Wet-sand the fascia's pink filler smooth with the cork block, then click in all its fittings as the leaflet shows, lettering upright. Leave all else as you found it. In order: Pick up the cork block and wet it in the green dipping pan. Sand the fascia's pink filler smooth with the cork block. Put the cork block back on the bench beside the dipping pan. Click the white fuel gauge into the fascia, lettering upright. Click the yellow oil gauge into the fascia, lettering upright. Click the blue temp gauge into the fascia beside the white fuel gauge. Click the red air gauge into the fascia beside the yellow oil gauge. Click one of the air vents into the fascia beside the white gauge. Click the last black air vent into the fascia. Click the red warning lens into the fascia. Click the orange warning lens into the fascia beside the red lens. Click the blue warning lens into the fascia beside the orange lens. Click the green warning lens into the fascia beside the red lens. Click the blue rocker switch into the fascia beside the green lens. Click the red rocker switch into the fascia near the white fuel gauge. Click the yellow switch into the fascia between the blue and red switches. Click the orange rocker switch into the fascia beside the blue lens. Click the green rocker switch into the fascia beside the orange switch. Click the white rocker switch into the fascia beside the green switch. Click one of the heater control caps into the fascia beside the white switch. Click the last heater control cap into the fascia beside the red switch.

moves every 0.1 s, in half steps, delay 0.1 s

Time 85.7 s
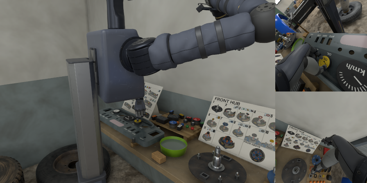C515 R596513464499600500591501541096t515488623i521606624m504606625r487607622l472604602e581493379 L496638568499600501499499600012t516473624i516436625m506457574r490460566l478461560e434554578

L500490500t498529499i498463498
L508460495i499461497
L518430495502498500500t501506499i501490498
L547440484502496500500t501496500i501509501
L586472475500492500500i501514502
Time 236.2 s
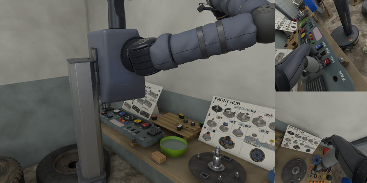C515 R597513464499600500591501541096t515488623i521606624m504606625r487607622l472604602e582493379 L429638612500600500437500578000t515464624i517447625m506456572r490460564l479461558e416553568

Lt501489496i502511496m500500497r500500497
L494524502t501488496i502512496m500500497r500500497l500499498
Lt501486496i502512495m500500497l500499498
L494520502r500500498
L494500502t500492497i500505497m501500500r500499500l501500500e484486495
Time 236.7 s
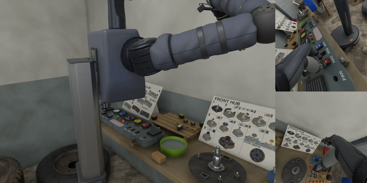C515 R597513464499600500591501541096t515488623i521606624m504606625r487607622l472604602e582493379 L430638612500600500437500578000t516464624i518447625m506456567r490460560l479460554e416553568

L500474500t499504499i498492500m500501504r500500503l501501503
L524450494500498498500t500513500i498484500m500500506r500500504l500501504
L553440486500496498500t499516502i498482502m500500505r500501503l500500503
L586460475500492500500i499489501r500500502l500500502
L612484471500488500500m500500501r500500502l500500502
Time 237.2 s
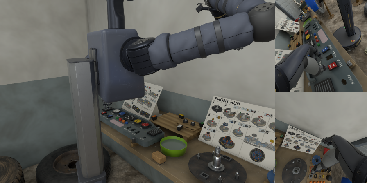C515 R596513465499600500591501541096t515488623i521606624m504606625r487607622l472604602e582493379 L440629610500600500435500576017t515476624i515431626m507456574r490460564l479460558e407546564

L622498472500486498500t500501500r500500502e504510496
L622502476500486498500e512510505
L622502474500488498500
L622500472500488498500
L622498472500486498500
